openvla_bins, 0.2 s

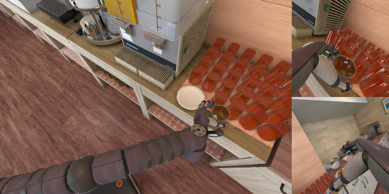R 29 338 45, 47 -65 60, 82 7 -56, 114, tips 15 -24 137, 21 109 141, 4 109 141, -13 110 136, -28 111 118. L 339 82 642, 88 -1 48, 27 84 -47, 84, tips 15 5 140, 21 -93 140, 4 -95 140, -12 -95 136, -27 -98 121. Camera 735, -12 -46 -88

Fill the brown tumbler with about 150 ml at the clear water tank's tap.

128 128 128 128 128 128 255 128 128 128 128 128 128 128 128 128 128 128 128 128 128 128 128 130 132 128 128 128 201 128 132 127 128 127 128 128 128 128 128 128 128 128 128 128
